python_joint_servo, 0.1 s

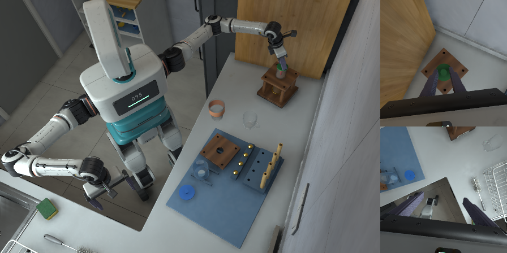R joints 122 54 -103 104 111 -98 49, 429 -272 1095, 0 0 -100, 0 -100 0, 128. L joints 104 113 -91 87 -108 87 -139, 242 760 994, 13 31 -94, 92 -39 0, 36. Torso joints 381. Base. Camera 981 -167 2198, -49 23 -84, 55 83 -10
right.servo_j([2.126, 0.949, -1.805, 1.810, 1.933, -1.712, 0.848])
right.gripper.move(0.128)
left.servo_j([1.807, 1.966, -1.585, 1.526, -1.893, 1.513, -2.434])
left.gripper.move(0.036)
torso.move(0.381)
base.move(0.000, 0.000, 0.000)

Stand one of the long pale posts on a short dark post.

left.servo_j([1.802, 1.969, -1.545, 1.542, -1.892, 1.550, -2.433])
